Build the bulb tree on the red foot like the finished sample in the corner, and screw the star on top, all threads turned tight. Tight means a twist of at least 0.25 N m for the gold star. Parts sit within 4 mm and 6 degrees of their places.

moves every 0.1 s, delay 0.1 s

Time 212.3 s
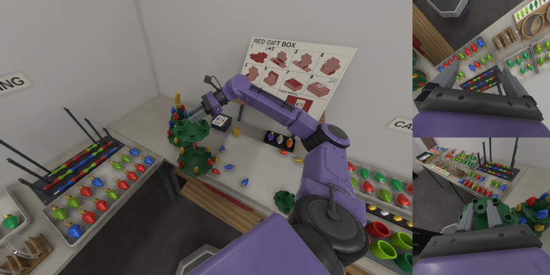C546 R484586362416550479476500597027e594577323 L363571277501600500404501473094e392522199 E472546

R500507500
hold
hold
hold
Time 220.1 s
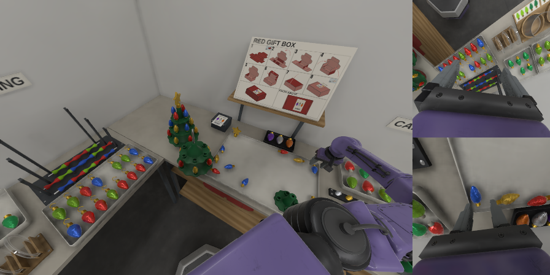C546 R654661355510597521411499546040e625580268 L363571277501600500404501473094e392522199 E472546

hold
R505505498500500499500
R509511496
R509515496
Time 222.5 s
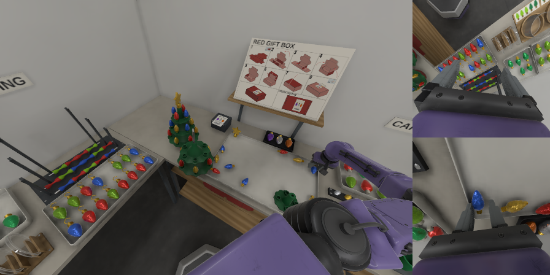C546 R655667356514597521411503545032e626580273 L363571278501600501404501473094e393522201 E472546

R496515506501500503495
L503499505
R496515507501499504495
R496515506 L503499507
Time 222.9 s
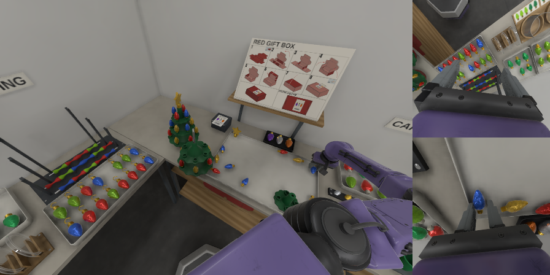C546 R656667356515597521411504546026e626580273 L363571277501600501404501473094e393522201 E472546

R496515506501499504495
hold
R495515507501500504495
hold
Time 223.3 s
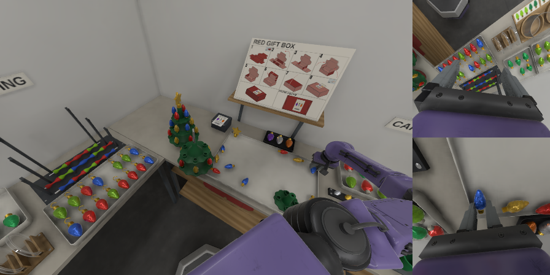C546 R656667356515597521411504546022e626580273 L363571278501600501404501473094e393522201 E472546

hold
hold
R495515507501499504495
hold
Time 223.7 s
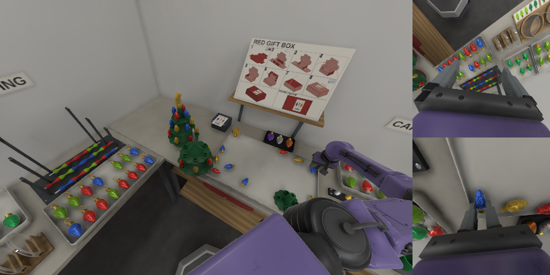C546 R656667356515597521411504546021e626580273 L363571278501600501404501473094e393522201 E472546

hold
hold
R495515506501500504505
hold
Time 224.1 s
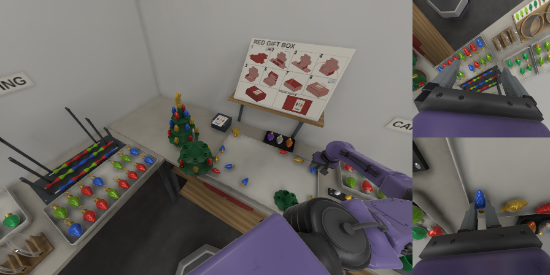C546 R656667356514597521411503546021e626580273 L363571278501600501404501473094e393522201 E472546

hold
hold
hold
hold
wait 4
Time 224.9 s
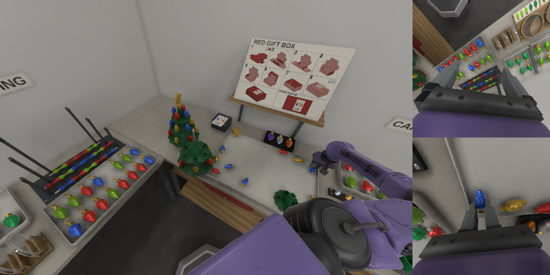C546 R656667356514597522411502546020e626580273 L363571278501600500404501473094e393522201 E472546

hold
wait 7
R497516505500499502500
hold
hold
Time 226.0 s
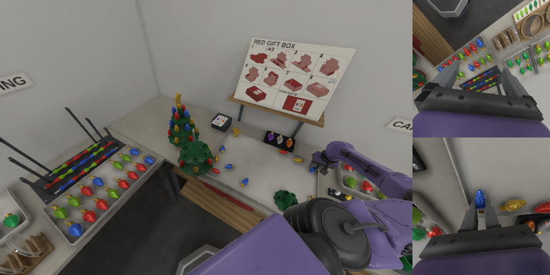C546 R655667356514597522411502546020e626580273 L363571278501600500404501473094e393522201 E472546

hold
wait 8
R499514504
R499507504
R498496504500500503500
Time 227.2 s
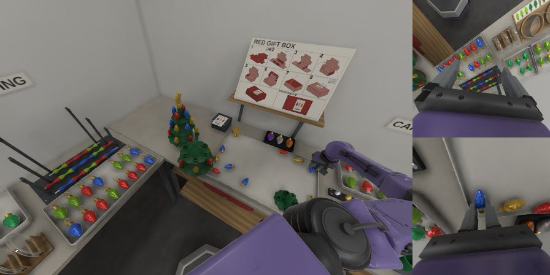C546 R655667357514597522411502545020e626580272 L363571278501600500404501473094e393522201 E472546

R493475504500501504500e501498487
R486453504501503506505e502494482
R471437504502506509505e502491479
R455432503502509513500e502488483
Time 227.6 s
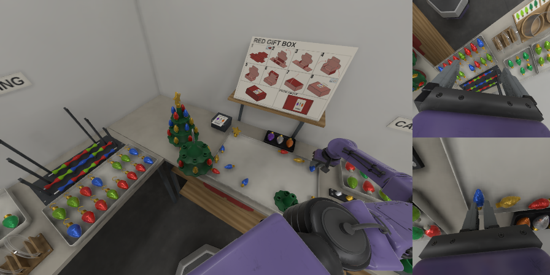C546 R652662356510597522411499546016e625580267 L363571277500600500404500473094e392522198 E472546

R441440504501513518497e501489486 L499501499
R431451506501515521500e501490492
R424462508500517524497e500494494
R419469509499517526500 L501500500
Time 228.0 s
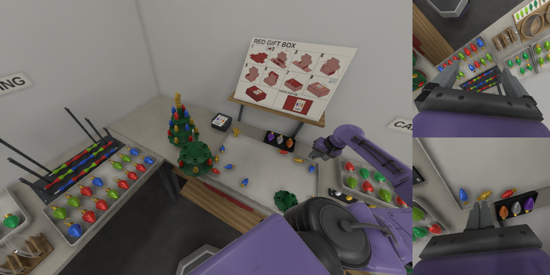C546 R635642358496597524420482558000e626576263 L363571278501600500404501473094e393522199 E472546

R415474508498517527500
R413478507497517527500
R413481507496517527500
R413484508495517528500
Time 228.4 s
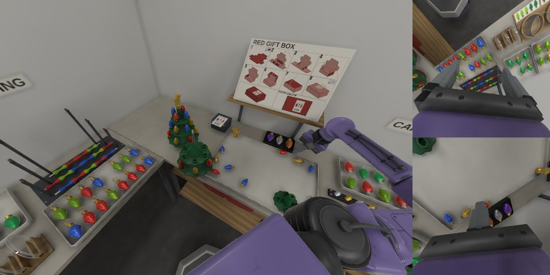C546 R610635361474593526439464571000e626576264 L363572277501600500404500473094e392522199 E472546

R413487508493517528500
R413488508493516528500e499504517
R413489508491516528500
R413490508491515528500
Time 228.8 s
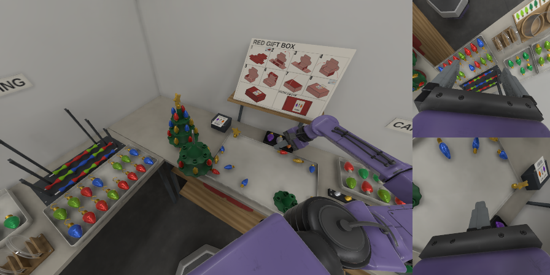C546 R584631363454585526465455582000e626576268 L363572277500600500404500473094e392522199 E472546

R413491508490515529500
R413492508489514529500
R413493508488513528500
R414494508487512528500
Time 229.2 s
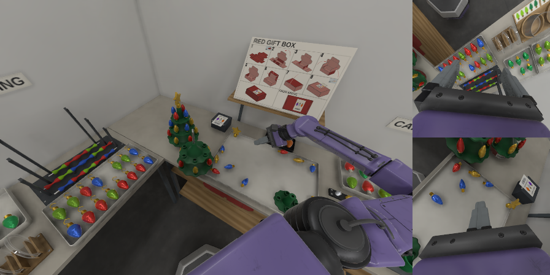C546 R557627366435571527491457590000e625576276 L363571277501600500404500473094e392522199 E472546

R414496507487511528500
R415497508486510528500
R415498508486509528500
R417499508485508527500
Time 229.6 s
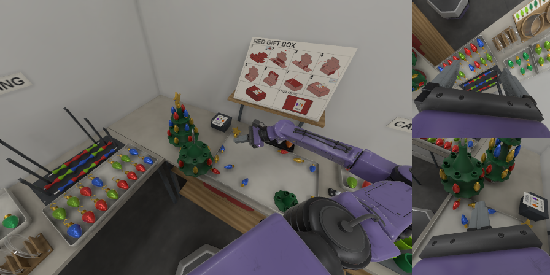C546 R531626369420553526512471595000e621576289 L363571277500600500404500473094e392522199 E472546

R425501507486507524500
R435503507487506520500
R448505506489505516500
R459506505491504513500 L500500500
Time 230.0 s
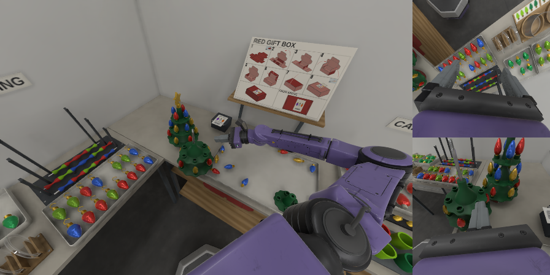C546 R508625371410535525523489597000e613575304 L363571277500600500404500473094e392522199 E472546

R470508503493503509500
R479508503496503507500
R487507501
R493506501499501502500
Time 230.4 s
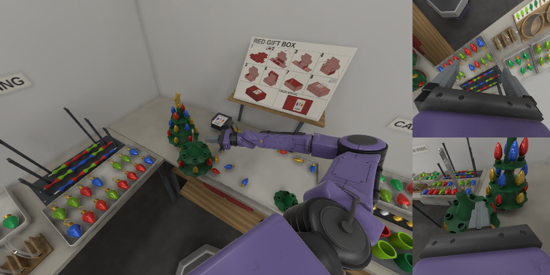C546 R499627372407528526526499596000e608575311 L363571277501600500404501473094e392522199 E472546

hold
hold
hold
hold
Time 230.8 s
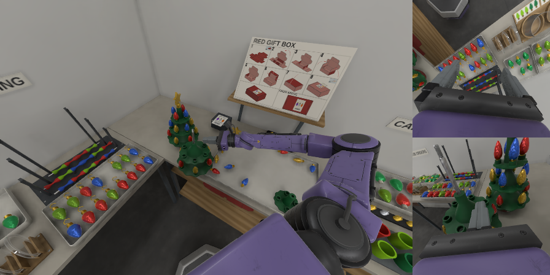C546 R498629372407527526527500596000e607576311 L363571277501600500404501473094e392522199 E472546

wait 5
R502496499500499500540
R504492497500498498500
R511490492501495495500
R518489486502492492500
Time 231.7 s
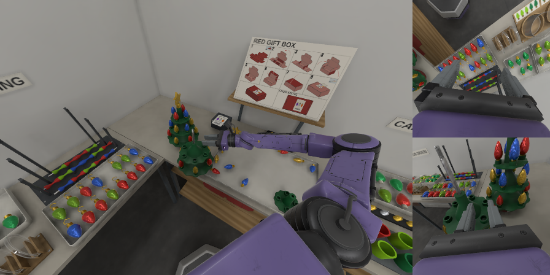C546 R498628372407528525526499597040e608575310 L363571277501600500404501473094e392522199 E472546

R528492478503487488500
R536495472503483485500
R545501466503478482500
R552505462503474480500
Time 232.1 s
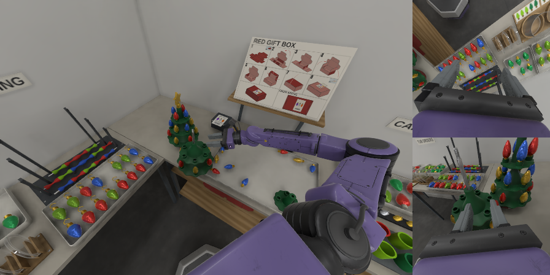C546 R505625366408536516515495599040e613575304 L363571277501600500404501473094e392522199 E472546

R557509459503470480500
R559511458502467482500
R560515457501466485500
R559517457499464488500
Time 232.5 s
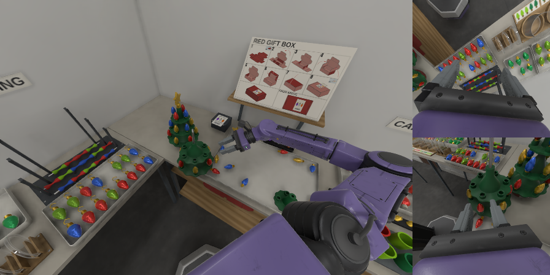C546 R523627353417555489481491598040e619578294 L363571277501600500404501473094e392522199 E472546

R559523457498464492500
R557529458496464495500
R553540461495467498500
R546550465495470499500
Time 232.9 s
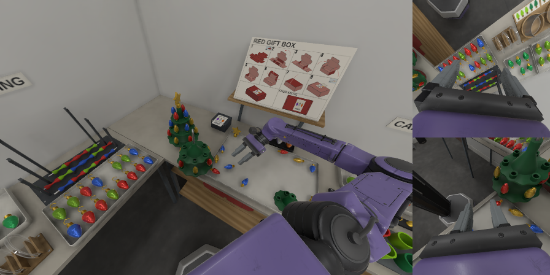C546 R540634340432561460447496585040e619579293 L363571277501600500404501473094e392522199 E472546

R535557474495478500500
R523558482497485501500
R513551490498492501500
R506540495499496500500
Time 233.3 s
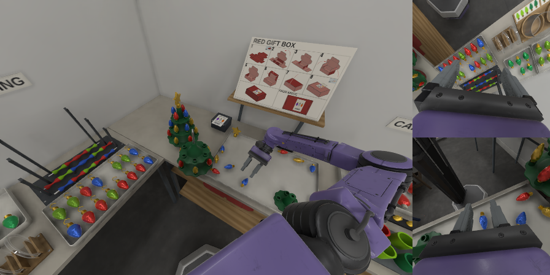C546 R551651332443559443429500570040e615577300 L363571277500600500404500473094e392522199 E472546

R503526498
R501515500
R501508500
hold
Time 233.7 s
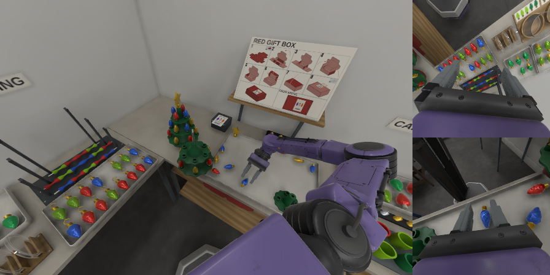C546 R552659331444558441427500569040e613576305 L363571277501600500404501473094e392522199 E472546

hold
R500500500
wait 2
R498505500501499500500
R496511501
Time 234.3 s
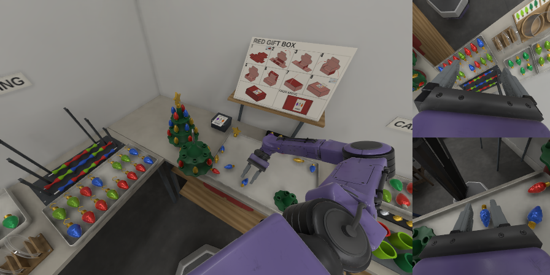C546 R552660332444559441427500569040e612576305 L363571277501600500404501473094e392522199 E472546

R496518501
R497521501
R499520501
R500517500
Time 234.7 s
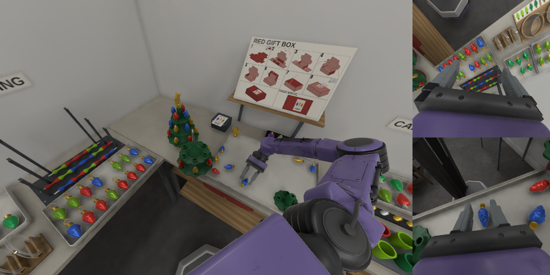C546 R551665332445559441427500568040e609576309 L363571277501600500404500473094e392522199 E472546

R500512500
R500508500500500500495
R500505500
R500502500500500500495
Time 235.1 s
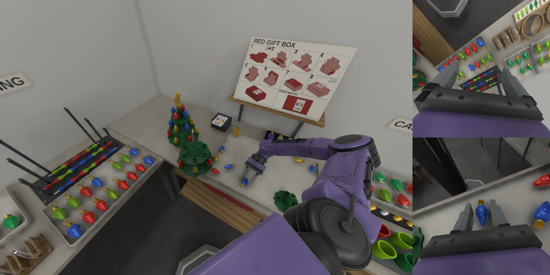C546 R551669332445559441427500568035e607577312 L363571277501600500404500473094e392522199 E472546

R500501500
R500500500500500500495
hold
R500498500
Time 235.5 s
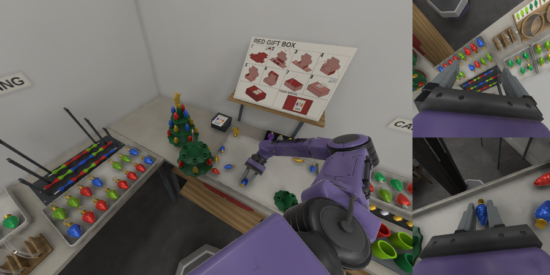C546 R551669332445559441427500568028e607577312 L363571277501600500404501473094e392522199 E472546

R500491500
R499479500501500500495
R498459501502499501500
R495440503504497503500
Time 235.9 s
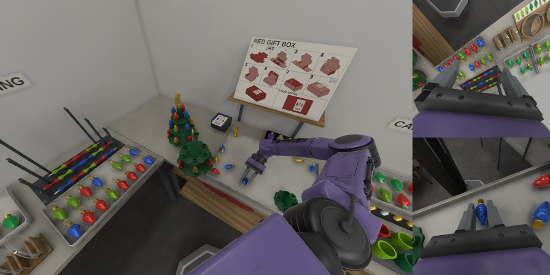C546 R551666332445559441427500568028e610576308 L363571277501600500404501473094e392522199 E472546

R489429507509493507500
R482426512515488512500
R475434517521483516500
R470444521525480518500
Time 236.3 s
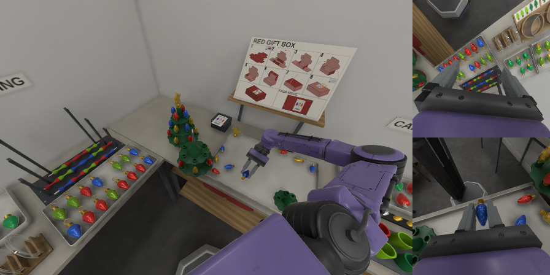C546 R547645335445561443423487562028e616577299 L363571277501600500404501473094e392522199 E472546

R467455523528478519500
R465464525529476520500
R464471525530476520500
R463477525531475519500
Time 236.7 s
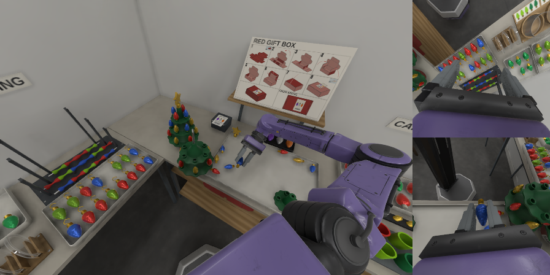C546 R537632341445566449417457535028e613574304 L363571277501600500404500473094e392522199 E472546

R463481525531475518500
R463484525531474518500
R463486526531474517500
R463488526531473517500e480491522
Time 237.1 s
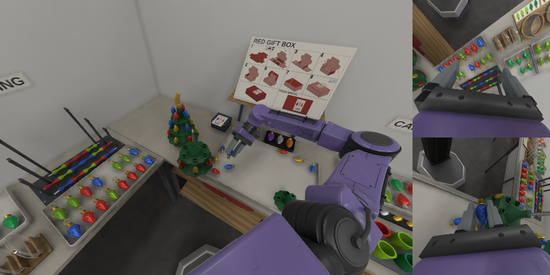C546 R526626349444570456423436495028e608569311 L363571277500600500404500473094e392522199 E472546

R464490526532473516500e479492521
R464492525532473515500e479495520
R464494526532472514500
R463495525531472513500
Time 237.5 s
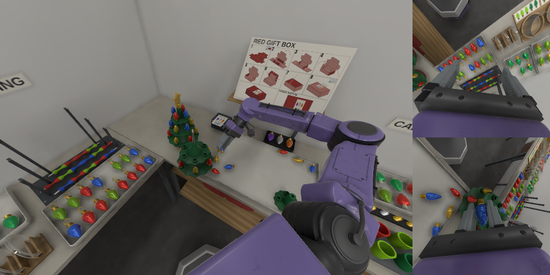C546 R517623356444574462439433458028e603567316 L363571277500600500404500473094e392522199 E472546

R463496526531471512500
R463497526531471512500
R464500526532471511500
R464501526532471510500
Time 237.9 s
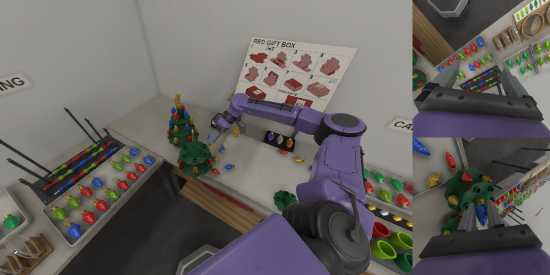C546 R504622365444578471470449420028e593565324 L363571277500600500404500473094e392522199 E472546

R464503526532470509500
R464506525531470508500
R466509524529472507500
R470513521526475506500
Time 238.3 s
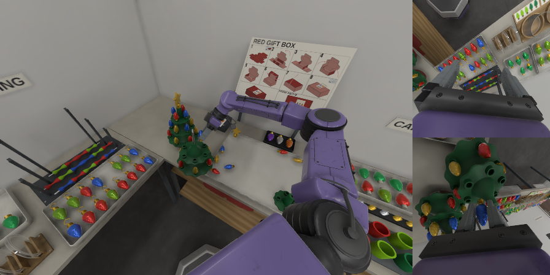C546 R493623373445581480502477403028e583566329 L363571277500600500404500473094e392522199 E472546

R478517516520481504500
R486519511514487503500
R492516507
R497512503504497501500
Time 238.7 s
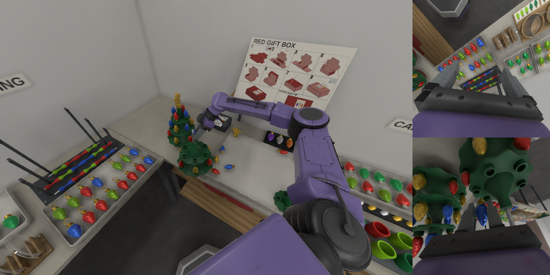C546 R486627378445582485522497402028e579567331 L363571277501600500404501473094e392522199 E472546

hold
hold
hold
R500501500
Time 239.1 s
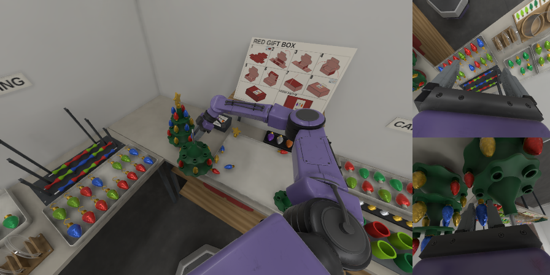C546 R485630378444582486525500403028e578569331 L363571277501600500404501473094e392522199 E472546

hold
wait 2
R501501501501499499500
R503503501501498499500
R503506501
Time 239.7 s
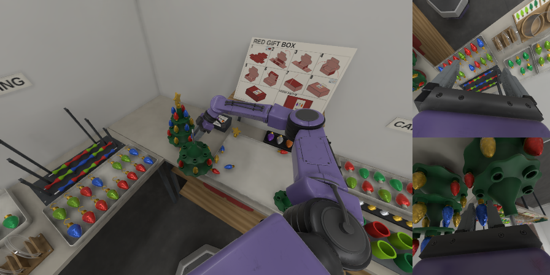C546 R486630379445582486525501403028e577569331 L363571277501600500404501473094e392522199 E472546

R502507501
R501508500
R500508500
R500508500e500505500
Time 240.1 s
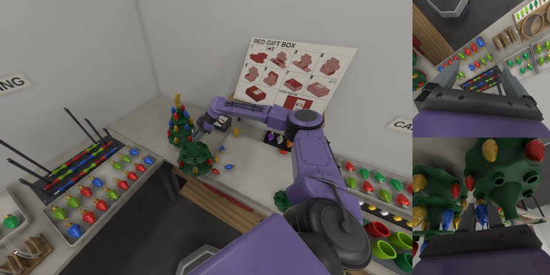C546 R486632379445582486526501404028e577569331 L363571277501600500404501473094e392522199 E472546

R500508500e500506500
R500508500e500506500
R500508500
R500506500
